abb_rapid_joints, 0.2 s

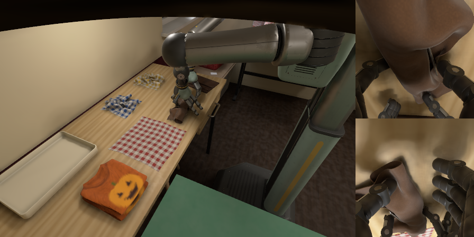R joints 88 20 -121 81 -51 21 -31, 510 -71 807, -22 25 -94, -97 -11 20, 45, tips 0 -32 145, 23 30 147, 0 30 147, -23 31 147. L joints 84 20 -113 91 -53 -4 -25, 516 29 804, 4 -21 -98, 100 -7 5, 56, tips 0 38 145, 23 -97 134, 0 -36 146, -23 -100 131. Torso joints 765. Base. Camera 173 842 1446, 32 -70 -64, -91 -42 1
T_ROB_R: MoveAbsJ [87.8,20.2,-120.9,80.9,-50.9,20.9,-31.4], vmax, fine, tool0;
T_ROB_R: g_MoveTo 44.6;
T_ROB_R: Set_thumb [0.0,-32.1,144.8];
T_ROB_R: Set_index [23.0,30.1,146.8];
T_ROB_R: Set_middle [0.0,30.2,146.5];
T_ROB_R: Set_ring [-23.0,30.5,146.6];
T_ROB_L: MoveAbsJ [83.9,20.2,-113.3,90.7,-52.5,-4.0,-25.3], vmax, fine, tool0;
T_ROB_L: g_MoveTo 56.3;
T_ROB_L: Set_thumb [0.0,37.9,144.9];
T_ROB_L: Set_index [23.0,-97.4,133.7];
T_ROB_L: Set_middle [0.0,-36.1,146.3];
T_ROB_L: Set_ring [-23.0,-100.2,131.4];
Set_torso [764.9];
Set_base [0.0,0.0,0.0];

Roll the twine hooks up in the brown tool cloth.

T_ROB_R: MoveAbsJ [87.7,20.0,-121.1,80.5,-51.0,21.2,-31.5], vmax, fine, tool0;
T_ROB_R: g_MoveTo 47.3;
T_ROB_R: Set_thumb [0.0,-34.1,145.1];
T_ROB_R: Set_index [23.0,30.2,146.9];
T_ROB_R: Set_middle [0.0,29.9,146.8];
T_ROB_R: Set_ring [-23.0,30.0,146.7];
T_ROB_L: MoveAbsJ [83.9,20.0,-113.2,90.3,-52.6,-3.8,-25.4], vmax, fine, tool0;
T_ROB_L: g_MoveTo 60.1;
T_ROB_L: Set_thumb [0.0,38.9,144.9];
T_ROB_L: Set_index [23.0,-104.6,127.5];
T_ROB_L: Set_middle [0.0,-37.1,146.3];
T_ROB_L: Set_ring [-23.0,-102.7,129.0];
